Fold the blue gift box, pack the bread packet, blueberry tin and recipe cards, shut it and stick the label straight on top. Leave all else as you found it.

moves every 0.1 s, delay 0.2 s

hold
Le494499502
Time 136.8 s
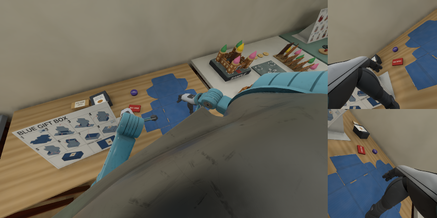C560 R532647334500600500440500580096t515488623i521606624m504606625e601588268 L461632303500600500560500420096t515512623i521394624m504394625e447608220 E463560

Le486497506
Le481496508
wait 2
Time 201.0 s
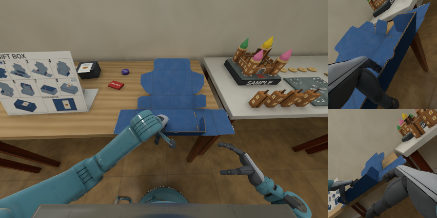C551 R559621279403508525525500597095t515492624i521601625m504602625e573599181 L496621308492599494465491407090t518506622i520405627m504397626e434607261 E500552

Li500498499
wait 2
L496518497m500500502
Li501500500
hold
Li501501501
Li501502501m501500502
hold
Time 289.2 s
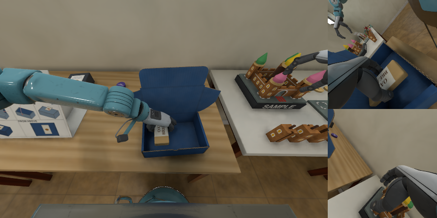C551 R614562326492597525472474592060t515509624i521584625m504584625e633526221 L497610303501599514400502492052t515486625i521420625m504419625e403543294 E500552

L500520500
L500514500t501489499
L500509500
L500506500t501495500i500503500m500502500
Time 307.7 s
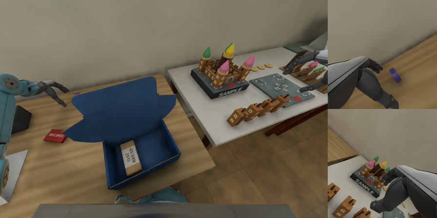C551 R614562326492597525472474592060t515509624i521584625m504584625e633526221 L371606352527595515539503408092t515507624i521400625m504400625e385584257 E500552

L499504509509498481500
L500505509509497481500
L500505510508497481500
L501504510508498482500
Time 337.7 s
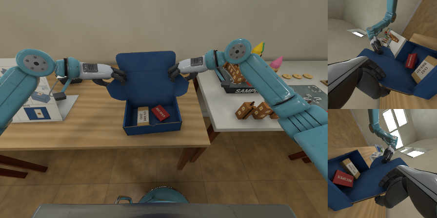C551 R515577347470588537405468499027t512528623i521566624m505572624e597569285 L452577341522588542407531482027t513473623i521433624m505429625e381570265 E500552

R496500496495511500500i500496499m500496500 L505501498496489498500t503490498m500505500
R496500496495509501500t503509498i500496499m500496499 L506501497496490498500t502490498i500504500
R496501496497507501500t503509498i500496500m500496500 L506500497497493499500t502491498m500504499
R495502495499501500500 L505501496499499500500t502491498i500503499m500505499
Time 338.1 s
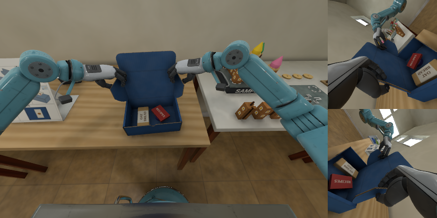C551 R514578346477591535407469519015t514534622i521560623m505566624e598568284 L453578339516591539413532462015t514467622i521440623m504434624e380569264 E500552

R496502493502495500500t503508498i500497500m500497500 L505502495502506500500i500503499m500505499
R496502492504489500500t502508498i500497499m500497499 L505502494504511501500t502492498i500503499
R496502492506486500500t502508498i500497499m500497499 L505502494505513501500t502492498i500503500
R497502494505488500500 L504502494505512501500m500502500
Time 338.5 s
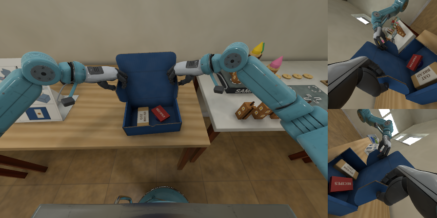C551 R513579343475590535406468514007t514538622i521557623m505562624e599569283 L455579337517590540411532468007t515463622i521444622m504439623e380569264 E500552

Rt502507498i500498500m500498500 Lt501493498i500502500m500502500
Lt501493498i500502500m500502500
Rt502507498 Lm500502500
R500500500500500500500i499498500m500498500 L500500500500500500500i500503499m500502500
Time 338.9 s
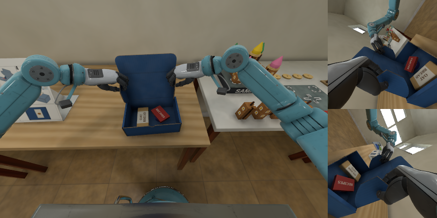C551 R512579342471589537405468503003t514540622i521555623m505560623e599570283 L456579336521588542408532478002t515460621i521445623m504441623e380570263 E500552

Rt502507498i499497499 Lt501493498m500502500
Rt502507498 Li500504499m500502500
Rt502508498i500496499m500499500 Lt502492498
Lm500503499
Rm500499500 Li500504499
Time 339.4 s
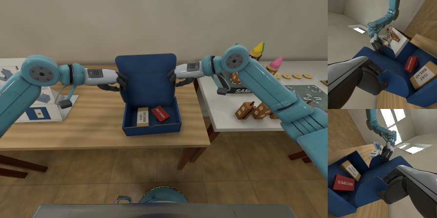C551 R512579342472589537405468503000t515541622i521555623m505558623e599570283 L456579336521588542408532478000t515459622i521446623m504442624e379570263 E500552

R498500500499500500500t502508497i500495498m500498500 L500500501499499500500t502491497m500503499
R497500500 L501500501i500505498
R496501497502494500500t502509497 L502501499502505501500
R496502494505490500500i500495499 L503502495504510501500m500503499
R497503493505490500500 L503503494505510501500
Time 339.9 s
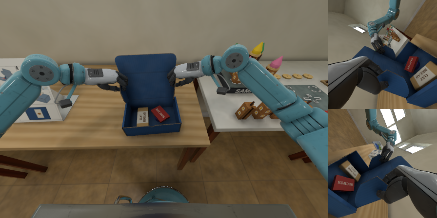C551 R512579341471588537405468501000t514540622i521554623m505556623e599570283 L456579336521588542407531480000t515459622i521446623m504443624e380570264 E500552

R499504493505492500500 L502504494505507501500t501490497
R500505493505494500500 L501504493505505501500i499506498m500501500
R500506493505496500500 L501505493506503501500
R499508492506497500500 L501507492507502501500
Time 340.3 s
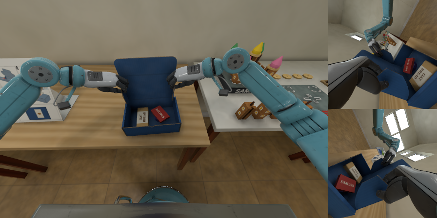C551 R511580339467586539406469490000t515540622i521555624m505556623e599571282 L457580334524586545405531491000t516459622i521446624m504445623e379570263 E500552

R500510490508497500500 L501509491508502501500
R500512489509497500500t501509497i499494497 L501511489508502502500
R500514489509498501500 L502513489509502502500i500508497
R500515489510498501500 L502514489510502502500
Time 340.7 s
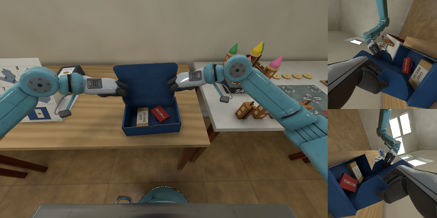C551 R512582336465581548406470482000t515540622i521555624m505556623e603574278 L457582330524580554405530498000t516459623i521445624m504445624e376571256 E500552

R500515489510498500500 L502514490510502502500
R500515490510498500500 L502514491509502502500
R500515491509498500500i500493497 L501514491509502502500
R500515491509498500500 L501514491509501502500
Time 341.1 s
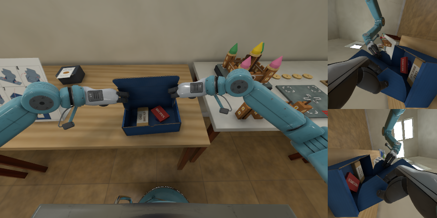C551 R512586331464572559407472477000t514541622i520556624m505556623e607578271 L458587325523573565404527504000t516459623i521445624m504445624e373571249 E500552

R501516492509498500500 L500514492509501502500
R502517493509498499500 L499515492509502502500
R502517494508498499500 L498515493508502502500
R502516495508498499500 L499515493508502502500
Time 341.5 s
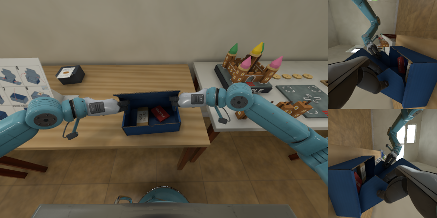C551 R513591327462564567407476471000t514541622i520556624m505556623e610580264 L457592322523564573403524509000t516459623i521445624m504445624e371570242 E500552

R502516495508498499500 L499514494508502502500
R503515496508498499500 L499513495507501502500
R502514497507499499500 L499512496507501502500
R501513498506499500500 L499511496506501502500
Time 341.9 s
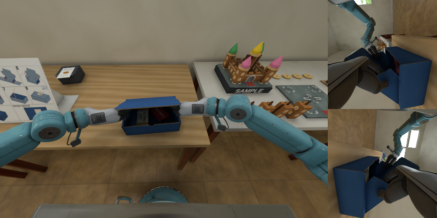C551 R514596325461556573408480467000t514542622i521556624m505556623e612582259 L457597319523556580403520513000t515459623i521445624m504444624e370569238 E500552

R501511499504499500500 L499508497504501502500
R501506501i500492498m500498500 L500503500
R500500503498500499500 L500498502498500499500t502490496i499509496m500503499
R499494505494500499500 L500492504494499498500
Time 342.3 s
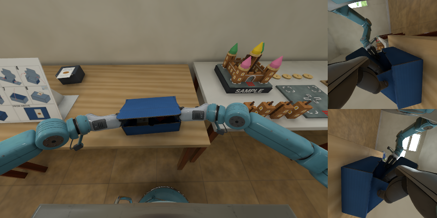C551 R515599324460551576408482465000t513542622i521555624m505557624e613583257 L456599319522552583403517516000t515459623i521445624m504444624e370569236 E500552

R499490507491501499500 L500487506491499498500
R499488508489501500500 L500485506490499498500
R499488507490501500500t502505499i500495498 L500486506491499498500t501493498i500505498m500502500
R499489506491501499500t500501500i500499500m500499500 L500487506492499498500t500498500i500501500m500501500
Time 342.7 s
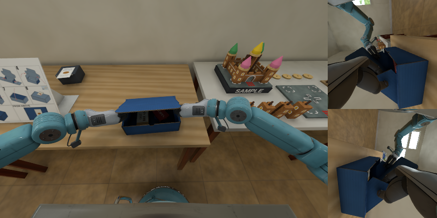C551 R515595326461559571408478468000t514542622i521555624m505556624e612581261 L456595320523560577403521512000t515459622i521446624m504445624e370568239 E500552

R500492505493500499500t500499500i500501500m500501500 L500490505493500498500t500501500i500499500m500499500
R500496503496500500500t500499500i500502500m500502500 L500494503t500501500i500498500m500498500
Rt500498500i500502500m500503500 Lt500501499i500498499m500497499
R500500500499500500500t500498500i500503500m500503500 L500500499499500500500t500502499i500497500
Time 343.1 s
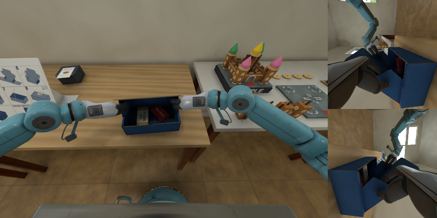C551 R515591327462566565408476471002t513540623i521556624m505557624e611579264 L456592322524566571403524510002t515461623i521445624m504444624e370567242 E500552

R501500496498499499500t501492500i500507500m500507500 L500500496498500500500t500507500i500493501m500493500
R502500489495499498500t502490501i500508500 L501501488494501500500t500510501i500492501m500493501
R503501481492498497500i500507501m500505501 L501501480491502501500i500493501m500494501
R506501475489497497500t501495501 L499501474489503502500m500497501
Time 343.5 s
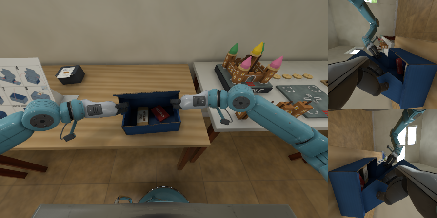C551 R515592325462569562407476471014t514533623i521562624m505563624e611579264 L456592319524569569404525509015t515467623i521438625m504437624e369566242 E500552

R510500475488497497500t501497501 L494501473488503501500t500504501i500496501m500496501
R517498482491498497500m499501500 L483499478491503501500t500509501i500491501m500491501
R523496491494499498500 L471497486494502501500t500514500i500486500m500486500
R528495497496500498500 L464494496496499501500t500517500i500483500m500483500
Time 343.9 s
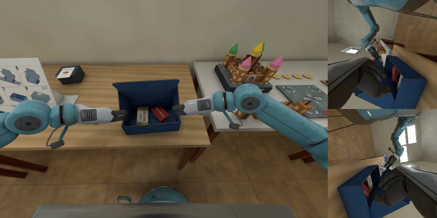C551 R519592316464578550407476471023t515528624i521566625m505566625e616575262 L453592309525579557403524509028t515475624i521432626m504432625e365555238 E500552

R528495498495502497500 L464493505495496502500t500519500i500482500m500482500
R522498496491504496500 L473493516493494504500t500519500i500482500m500482500
R515500492488505494500 L480495524491492506500t501516501i500482500m500482500
R511501491487506493500 L482498530489489508500t501514499i500489500m500486500
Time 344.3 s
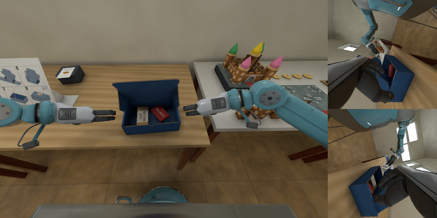C551 R530590314468584544406477476024t515527624i521566625m504566625e621569257 L440589310520583552402521504071t515496625i521410626m504410626e363537235 E500552

R508501489486506492500 L484497536488487508500i500493499
R507501488486506492500 L490496540488488508500t500504499
R505501487485505491500 L493496544487490507500
R501500486485503490500 L495496551486493504500
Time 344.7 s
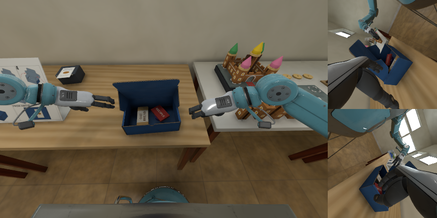C551 R534591308481594529402483488024t515527624i521566625m504566625e622566259 L433589324504592539402510486096t515509624i521397625m504397626e369562247 E500552

R498498486486501491500 L500497555486494502500
R496498488489500493500 L512499550486494504500
R497499491492500495500 L526500539485492508500
R498499495496500497500 L542502524485488513500
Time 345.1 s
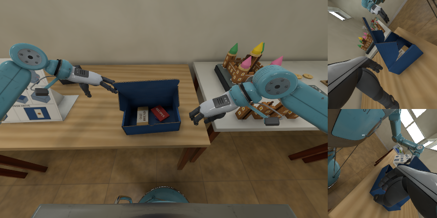C551 R535591302493599510400494493024t515527624i521566625m504566625e619564265 L433588344496598519403501475096t515509624i521397625m504396626e384567272 E500552

R499500498 L553504514484485518500
L559506508484485521500
L559506507484485521500
L557506507484485520500
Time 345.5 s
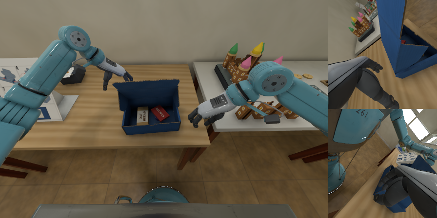C551 R534591301496600507400497493024t515527624i521566625m504566625e618564267 L452589350472596492413471460096t515509624i521397625m504396626e407561292 E500552

L553505507486486518500e577467524
L542504505489489515500e568469512
L527503503493492510500
L513503501
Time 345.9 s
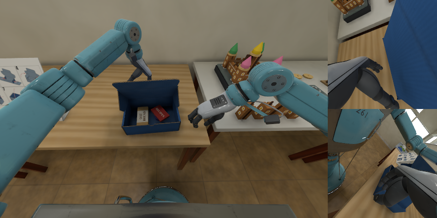C551 R534591301496600507400497493024t515527624i521566625m504566625e618564267 L472591352452581466433441454096t515509624i521397625m504396626e437548302 E500552

L504501501499499501500
hold
hold
L500501500501501500500
